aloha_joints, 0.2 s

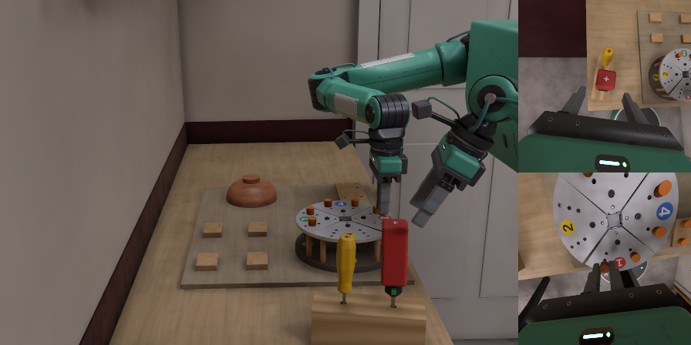R joints 79 6 -88 108 -101 94 -75, 410 99 130, 1 0 -100, -6 -100 0, 17. L joints 123 99 -111 136 83 -75 24, 435 414 252, 47 -12 -87, -25 -97 0, 70. Torso joints 692. Base. Camera 743 1322 635, -5 -95 -32, -100 6 -2
[2.144, 1.724, -1.941, 2.375, 1.444, -1.303, 0.426, 0.64, 1.375, 0.097, -1.534, 1.888, -1.762, 1.644, -1.302, 0.15, 0.692, 0.000, 0.000, 0.000]

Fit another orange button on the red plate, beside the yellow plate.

[2.143, 1.726, -1.941, 2.374, 1.445, -1.302, 0.424, 0.64, 1.373, 0.096, -1.535, 1.884, -1.765, 1.641, -1.305, 0.00, 0.692, 0.000, 0.000, 0.000]
